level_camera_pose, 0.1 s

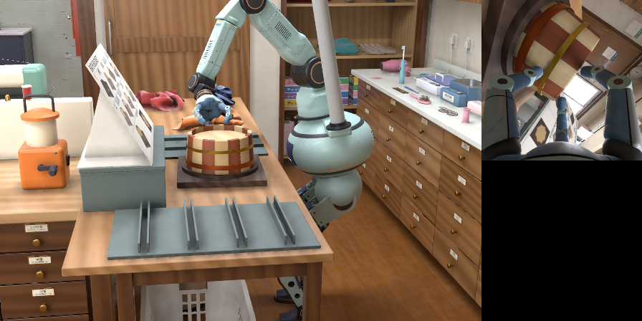R -85 507 1975, 21 34 -92, 8 -94 -33, 68, tips 0 -42 147, 36 21 147, -36 21 147. Base. Camera 633, 0 30 95, 100 0 0
R479627744521534408508406467068t500500500i500500500m500500500 B500500500

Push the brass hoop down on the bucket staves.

R479627743521534408508406467068
